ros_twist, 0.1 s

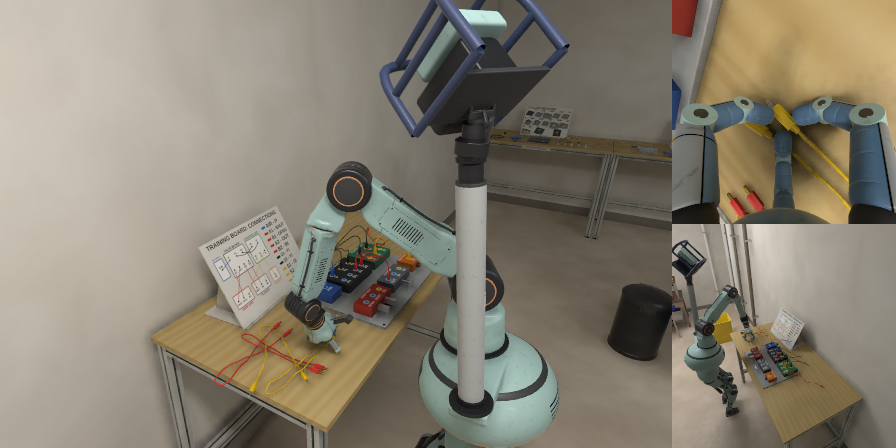R 367 38 827, 2 -56 -83, -4 83 -56, 21, tips 0 -19 133, 16 8 132, -16 8 131. Base. Camera -203 926 1661, 48 -78 -39, -85 -53 0

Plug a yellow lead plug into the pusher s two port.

twist: {linear: {x: 0.000, y: 0.000, z: 0.000}, angular: {x: 0.00, y: 0.00, z: 0.00}}
gripper: {position: 0.017}
thumb: {thumb_x: 0.000, thumb_y: 0.045, thumb_z: 0.007}
index: {index_x: -0.042, index_y: -0.017, index_z: 0.009}
middle: {middle_x: 0.040, middle_y: -0.030, middle_z: 0.002}
cmd_vel: {linear: {x: 0.000, y: 0.000}, angular: {z: 0.00}}
